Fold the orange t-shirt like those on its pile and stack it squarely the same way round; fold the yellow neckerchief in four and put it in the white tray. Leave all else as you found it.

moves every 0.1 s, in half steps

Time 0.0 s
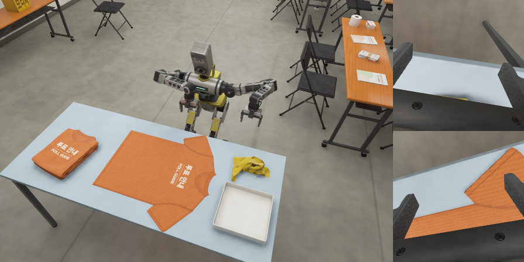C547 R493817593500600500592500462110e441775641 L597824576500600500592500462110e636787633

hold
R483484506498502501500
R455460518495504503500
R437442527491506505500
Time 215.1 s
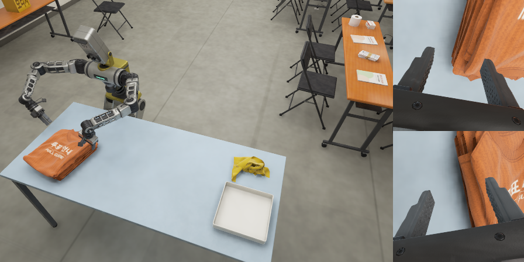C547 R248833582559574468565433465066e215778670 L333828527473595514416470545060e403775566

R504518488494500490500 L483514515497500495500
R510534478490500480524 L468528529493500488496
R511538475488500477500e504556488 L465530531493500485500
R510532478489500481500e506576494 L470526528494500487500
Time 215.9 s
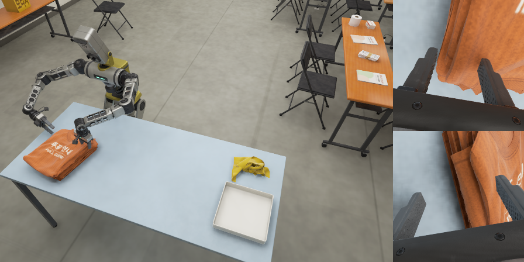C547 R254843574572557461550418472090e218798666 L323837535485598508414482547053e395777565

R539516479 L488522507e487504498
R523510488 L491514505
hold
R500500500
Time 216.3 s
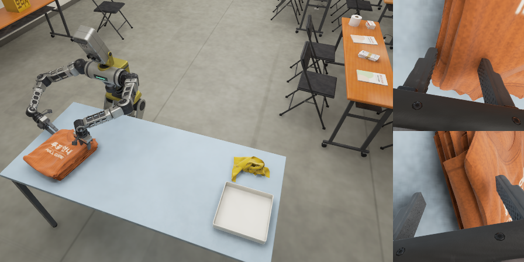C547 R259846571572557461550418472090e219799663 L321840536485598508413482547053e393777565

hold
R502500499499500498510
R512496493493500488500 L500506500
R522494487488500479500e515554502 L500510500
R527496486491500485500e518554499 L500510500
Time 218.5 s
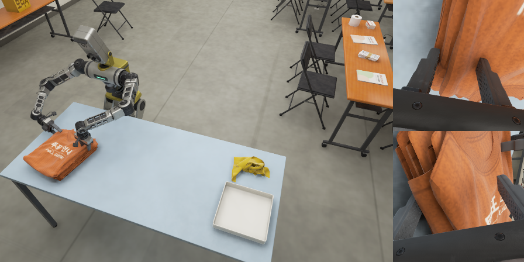C547 R270843565577547458541412478093e223808660 L321843536482598510414479547048e394779565

R493496504 L497502502
R492496502500500500496
R492496502 L498504501
R490494503500500500494 L498504501500500500495
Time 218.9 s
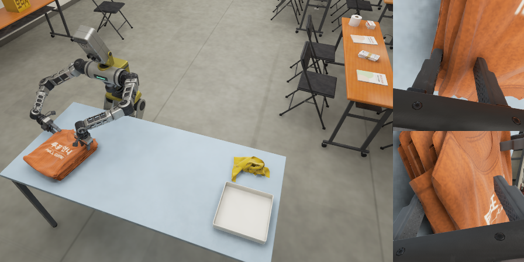C547 R269842566577547458541412478085e222807661 L320843537481598510414479547041e394779565

R493496504 L497502502
R493496504500500500492
R495498503 L498504501
R492498502500500500492 L498504501499500498495
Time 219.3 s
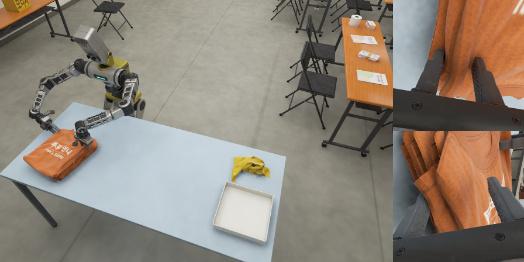C547 R267841567577547458541412478071e222807662 L320843537481598510414479547036e393779565

R492498502 L497504502
R493498504502500499491
R495498503 L498504501
R497500502500500500491 L498502501502500499495
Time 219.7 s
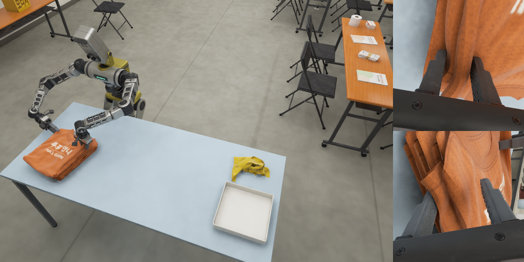C547 R266841567578547458541412477054e222806662 L319843537481598509414479547031e393779565

R496502500 L497502502
R498504501500500500492
R498504501 L498504501
R498504501500500500492 L498504501499500498494
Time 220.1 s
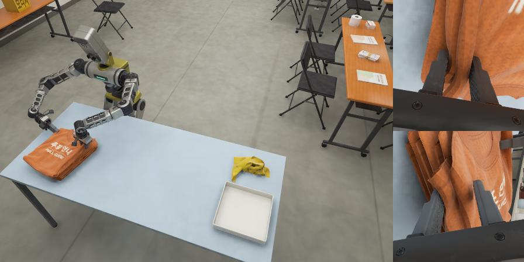C547 R265841568578547458541412477037e222806663 L319842537481598510414479547027e393779565

L497504502
R498504501500500500494
L498504501
R499502498500500500497 L497504502500500500495
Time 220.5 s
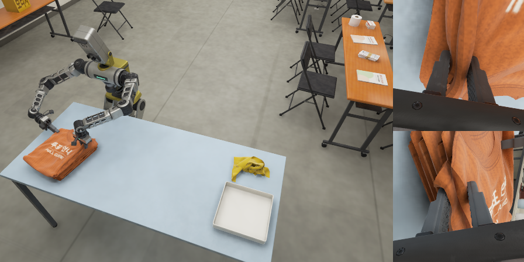C547 R265842568578547458541412477023e222807663 L318842538482598510414479547022e392779565

R499502498
R500504500500500500496 L497506502
R500504500
R500502500500500500492 L497506502502500499491
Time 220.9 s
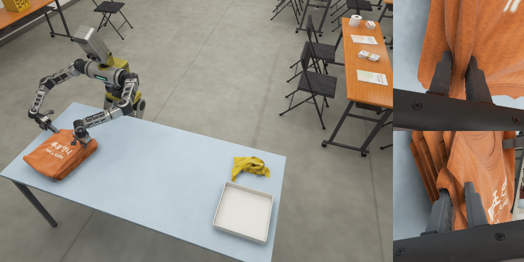C547 R265842568578547458541412477017e222807663 L318842538482598510414479547018e392779565

R497504499500500500492 L497504502502500499491
R497508499 L498504504500500500495
L498504504500500500495
hold
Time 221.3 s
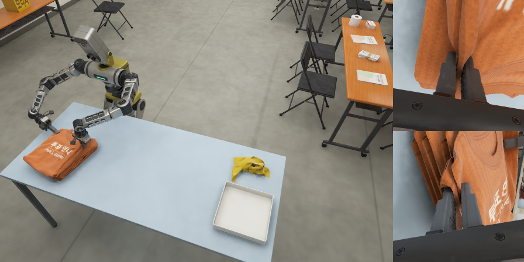C547 R264843568578547458541412478009e222807663 L317841538481598510414479547008e392779565

R500502500
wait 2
R500494500 L503502501505500504500
R502488499 L503496501509500511500
R503484501 L503492501510500517500
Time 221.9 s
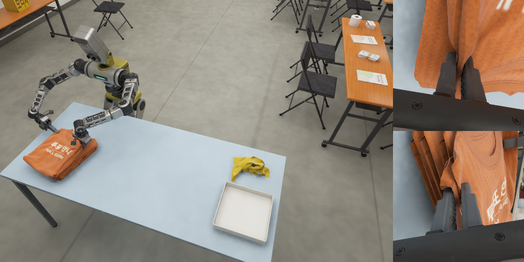C547 R265842568578547458541412477009e222807663 L317841538477597512415474546008e393780565

R503482501 L504488502510500517500
R503480501 L504486500510500517500
R504482500 L504486500509500515500
R508490502 L508492502508500514500
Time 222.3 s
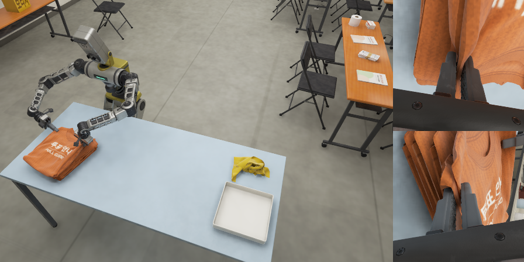C547 R265838568577547458541412477009e221805663 L318838539466592519419461544008e398782565

R512496504 L510496505506500513500
R514500508 L513500506506500513500e531506505
R514500508 L514500508507500512500
R511500507 L514500508506500510500
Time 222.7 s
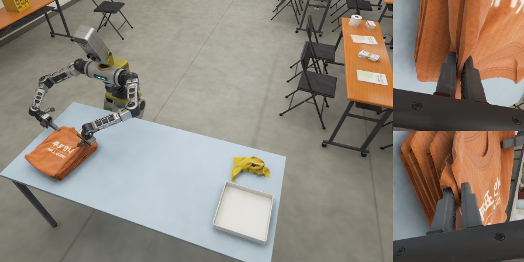C547 R268838569577547458541412477008e221805664 L320838540458588523423452542008e404784566

R513500506 L513500506506500510500
R514500508 L513500506507500512500
R514502508 L516502507507500512500
R513502506 L516500507506500510500
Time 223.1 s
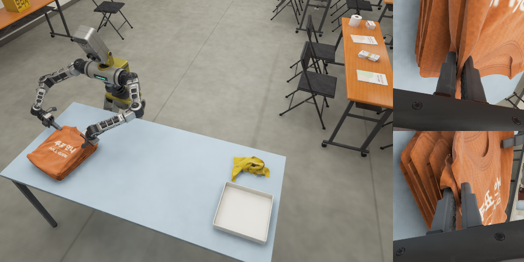C547 R271838571577547458541412477009e220805666 L323838541451583527427444540008e410786567

R513500506 L514500508506500510500
R514498508 L513500506507500512500
R513500506 L513500506507500512500
R507504503 L508504505506500510500
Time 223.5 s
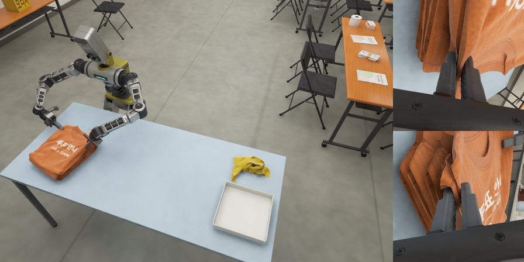C547 R274838572577547458541412477008e220805667 L326838543444577531432436537008e415789569

R501508502 L501508502505500509500
R498510501 L499510498505500509500
R499510498 L499508498505500509500
R499506498
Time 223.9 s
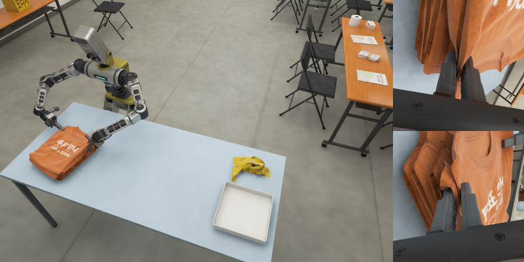C547 R274840572577547458541412477008e220806667 L326840543440572533436431534008e415792570

hold
hold
hold
R502498499500500500503 L497498502500500500503
R503494498500500500514 L495496503500500500515
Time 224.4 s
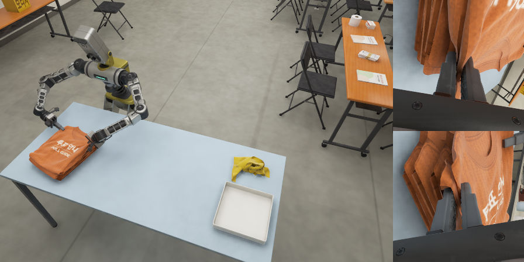C547 R274840572577547458541412477011e220806667 L326840543439572533437431534012e415792570

R505492497 L493494504
R505492497500500500511 L493494504500500500511
R503492498 L493494504
R502492499 L497494502
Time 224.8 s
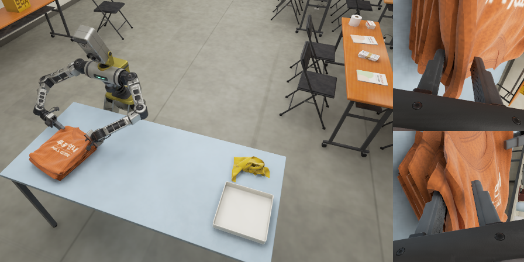C547 R275838572577547458541412477034e220805666 L324838544439572533437431534034e415792569

R493494504 L507494496
R485498509500500500503e493490511 L519498489
R479500512 L524500485e511494503
R477498512 L524500485500500500504e511490503
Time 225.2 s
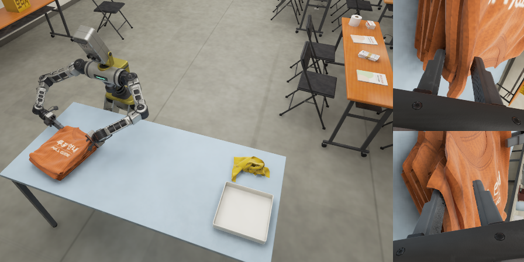C547 R272837573577547458541412477037e219804668 L328838542439572533437431534034e416791570

R478500513 L525498487
R478502513 L527500486
R477500512 L526500484
R478500511500500500503 L524500485
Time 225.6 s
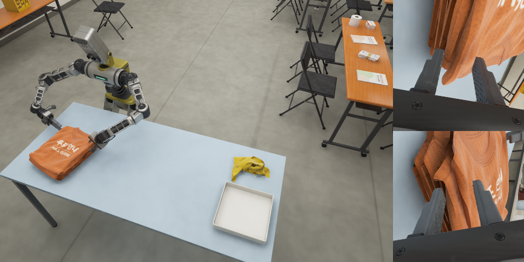C547 R267837576578547458541412477037e218803671 L333838539439572533437431534038e418790570

R478500511 L525500487
R478498513501500502509 L527498486499500498509
R475484517505500509500 L529484487496500493500
R473468521509500515508 L534466486492500486509
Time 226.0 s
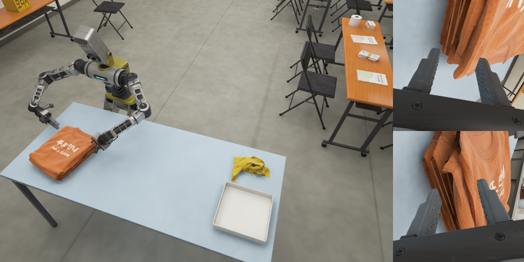C547 R262836579576549458543413476047e217801674 L339836536441574533435432535047e420790571

R471460525511500519500 L536458485490500483500
R474458523511500522507 L535456488490498480508
R506452517515498524500 L528452500493490481500e516462504
R539442514518498526508e497478490 L518444510497482483507e522460510
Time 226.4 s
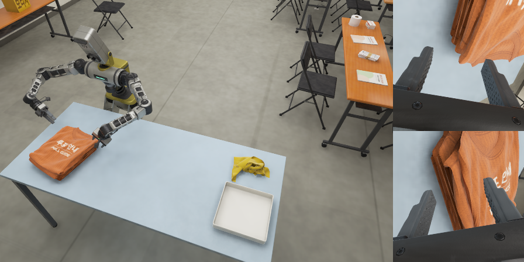C547 R258827584567564463556423469062e216793676 L346827534450583526426444537063e423783572

R556438511519498528500e499456461 L517442516498478485500e524462513
R555438509520498530507 L517442516500478484507
R555436509519498528500 L517440516500478484500
R556438511519498528507 L515440517498478485508
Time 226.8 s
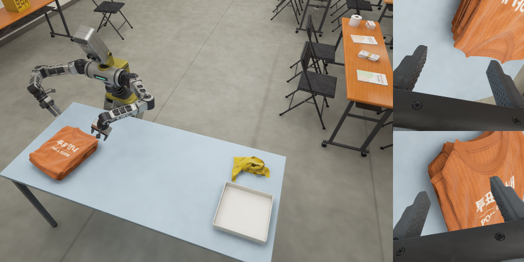C547 R270813586552582475571442460077e216784666 L349814538457589517415454524077e427775575

R554436512519498528500 L515440517497478483500
R554436512519498528508 L517440516499478482507
R554436512519498528500 L517440516500478484500
R554434512519498528507 L517440516498476485507
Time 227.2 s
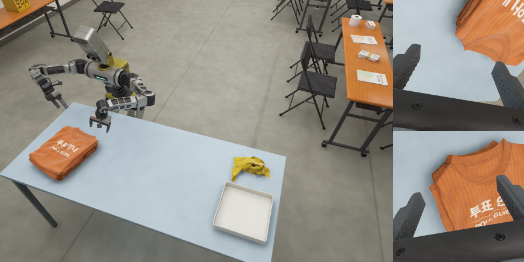C547 R281800589533594488582465455092e223772650 L353801541466594509407465510092e428769576

R554434512519498528500 L517440516498476485500e497464507
R549440512518498526500 L515444517500480484500e495462508
R530462507512500516500 L509466511501488490500
R511486503
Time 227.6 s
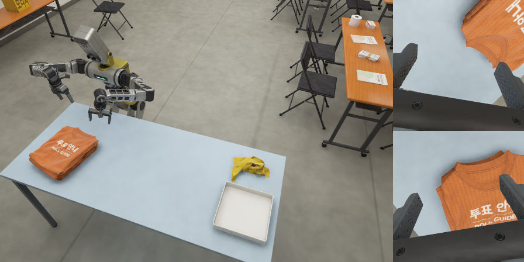C547 R291788591516599499587486452099e234759638 L356790544475597504403475496099e427762577

hold
hold
B499500500
L500500500 B492500500
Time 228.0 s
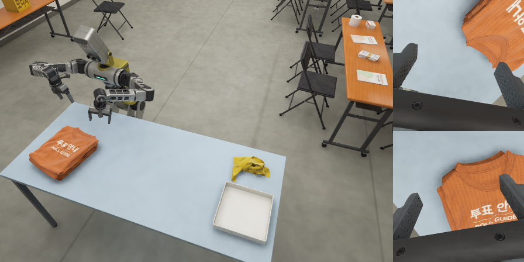C547 R291787591516599500587486452099e234759638 L356790544475597504403475496099e427762577

B480500500
B466500500
B454500500
B445500500
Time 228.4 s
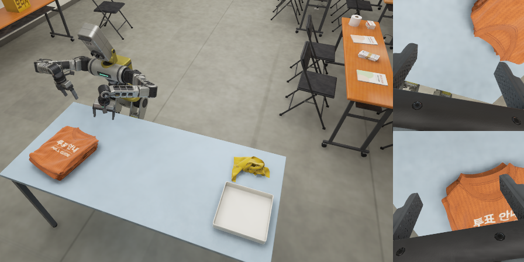C547 R296788603516599500587486452099e239759650 L361790556475597504403475496099e432762589

B440500500
B438500500
B440500500
L500500500 B445500500
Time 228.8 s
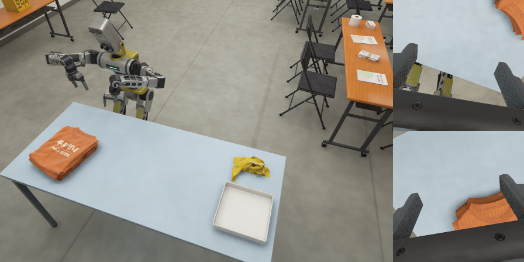C547 R307787627516599499587486452099e250759674 L371790580475597504403475496099e443762613

B454500500
B465500500
B479500500
hold
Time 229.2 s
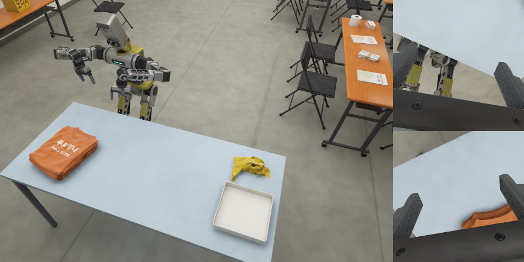C547 R313787642516599499587486452099e256759689 L378790595474597504403475496099e449762628

hold
hold
hold
hold
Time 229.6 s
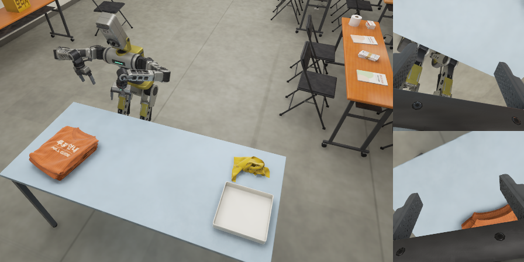C547 R313788641516599499587486452099e256759688 L377790595475597504403475496099e449762627

hold
R499500498500502500494 L498500497500498500500
R493502497501514502500 L491498485498488501500
R487504494502528503491 L483498468496476505500
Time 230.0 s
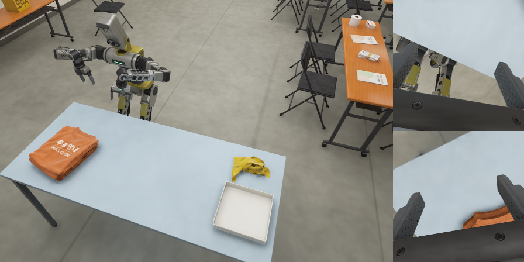C547 R313788641515599499585486449093e256759689 L377790593474597503404474493099e449762627

R485506490504534502500 L479496461494472506500
R485506490504534502495 L478496460494470506500
R484506493502534503500 L479496461496470505500
R484504493502534503494 L481496460496470505500
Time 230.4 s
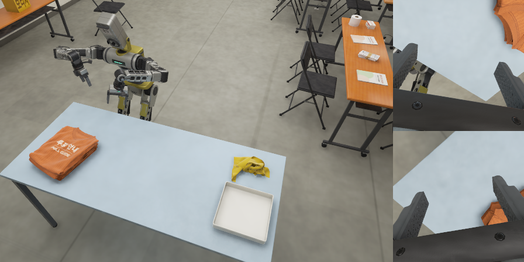C547 R309789639513599498569490429083e255758690 L372789585471595493408470473099e445761626

R486506492502534503500 L481496460493472504500
R485506490502534503495 L480496459493472504500
R486506492502534503500 L479496461494470506500e481488495
R486504492504534502494 L479496461494470506500e478486495
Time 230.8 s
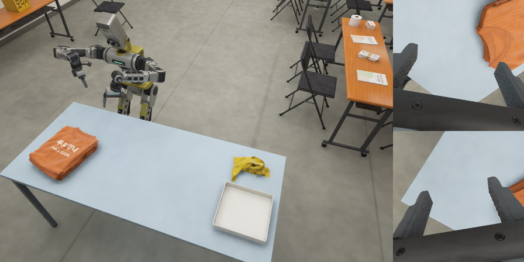C547 R306790638510599497549493413072e255758690 L368788576470594483417466455099e441760624

R486504492504534502500 L481496460494470506500
R484506493502534503495 L481496460494470506500
R483506492502534503500 L481496460494470506500
R484506493502532503494 L481494460493472504500
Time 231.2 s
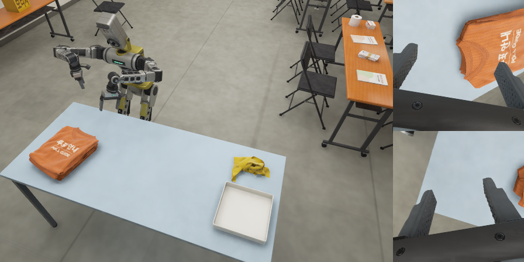C547 R303791636507600497526495403061e255757691 L364787568471592473431461440099e436758623

R486506492502532503500e502490503 L481496460495472503500
R486506492502534503495 L481496460496472505500
R486504492504534502500 L482496462494470506500
R484504493504534502494 L482496462493470504500
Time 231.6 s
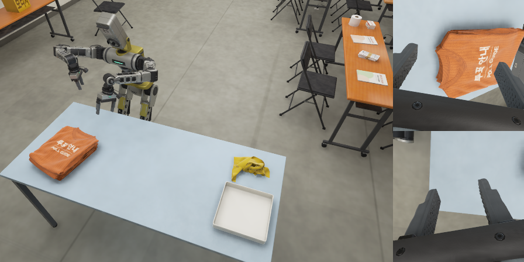C547 R300792634504600498501498400050e255755691 L360786559475590464446456428099e429757621

R484506493502534503500 L482496462493470504500
R484506493502534503495 L482496462494470506500e461488498
R486506492502534503500 L483496461494472506500
R487504494502532503500 L483494464494474506500
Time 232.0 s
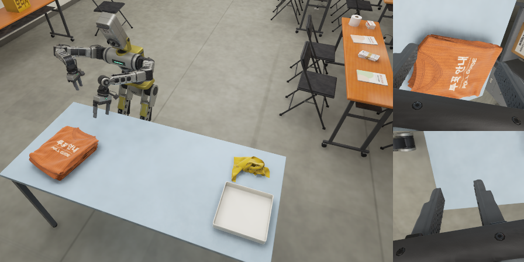C547 R296794633501600499476499403039e256755691 L356786551481587455465451420099e420755620

R491504496501520502500 L489498478497482502500
hold
R500500500500500500500
hold
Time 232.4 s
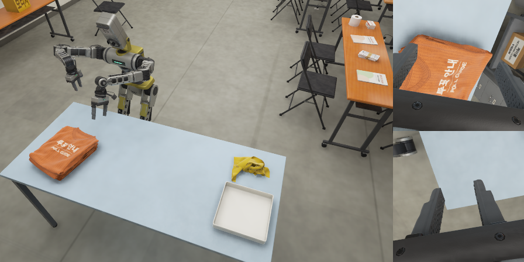C547 R295794632500600500467500406039e256755691 L355785548484587453472450418099e417755620

hold
L499498498
hold
R499500498 L500500500
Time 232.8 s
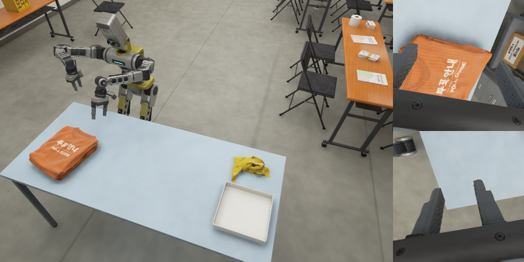C547 R295794632500600500467500406039e256755691 L355785548484587453472450418099e416755620

hold
hold
hold
L516510537510502497490
L531520575519502493479
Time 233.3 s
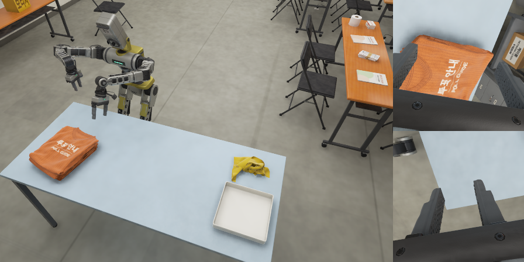C547 R295794632500600500467500405039e256755691 L356786551485588455471452417093e419755620

L541522590521502492500
L538520589521504492489e553496510
L538522589523504491500e549496512
L539522591524504490490e545500512
